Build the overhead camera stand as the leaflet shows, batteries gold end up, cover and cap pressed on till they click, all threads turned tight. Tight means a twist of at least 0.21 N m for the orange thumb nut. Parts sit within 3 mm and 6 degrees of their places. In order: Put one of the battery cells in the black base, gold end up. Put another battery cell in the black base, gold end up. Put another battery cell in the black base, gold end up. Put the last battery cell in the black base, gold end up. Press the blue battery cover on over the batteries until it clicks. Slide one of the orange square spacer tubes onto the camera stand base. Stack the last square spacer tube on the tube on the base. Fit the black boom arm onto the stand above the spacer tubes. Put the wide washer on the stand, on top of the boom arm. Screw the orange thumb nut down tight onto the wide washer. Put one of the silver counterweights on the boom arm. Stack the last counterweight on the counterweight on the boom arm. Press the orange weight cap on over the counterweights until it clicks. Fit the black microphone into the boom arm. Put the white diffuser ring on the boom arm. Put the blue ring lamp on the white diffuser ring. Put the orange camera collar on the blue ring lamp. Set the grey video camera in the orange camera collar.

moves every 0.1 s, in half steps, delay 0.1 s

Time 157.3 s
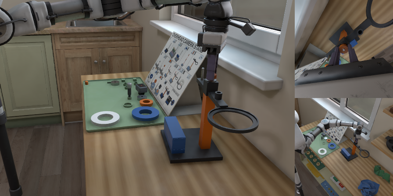C523 R544564435500600500462499408026e471519487

hold
R499492498500500500510
hold
hold
R500494500
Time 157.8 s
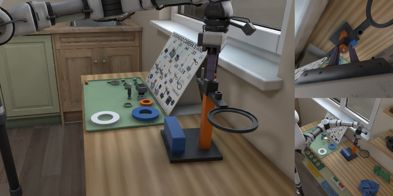C523 R545564435500600499462499408035e471519487

hold
hold
R500502500500482500500
R498500501500448500500
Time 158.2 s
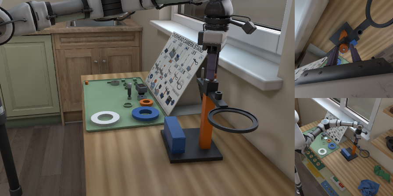C523 R545563435500600500465499406036e471518487

R500500500500416500500
R500500500500400500500
R500500500500394500500
R500500500500390500500
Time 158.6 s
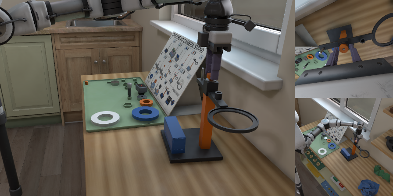C523 R545563435500600500519500402036e471518487

R500500500500390500500
R500500500500390500500
R500500500500390500500
R500500500500390500500
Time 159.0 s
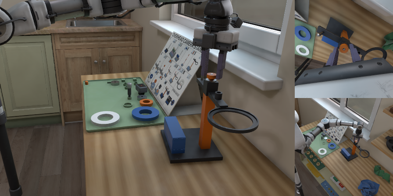C523 R544564435500600500587500451036e470516486

R500500500499390498500
R500500500499390498500
R498500501500390500500
R500500500500390500500
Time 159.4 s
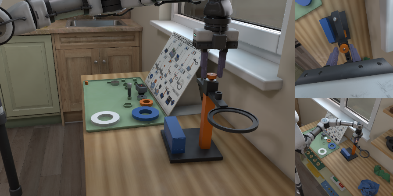C523 R544564435500600500597500525036e470514487

R500500500500390500500
R500500500500390500500e498500501
R500500500500390500500
R500500500500392500500
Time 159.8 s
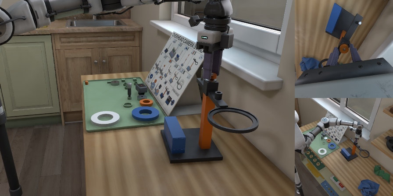C523 R544564435500600500552500585036e470513486

R500500500499392498500
R500500500499390498500
R500500500500390500500
R500498500500390500500
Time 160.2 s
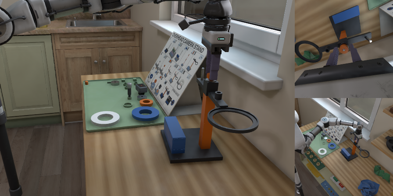C523 R544564435500600500488500599036e470512487

R500500500500390500500
R500500500500390500500
R500500500500390500500
R500500500500390500500
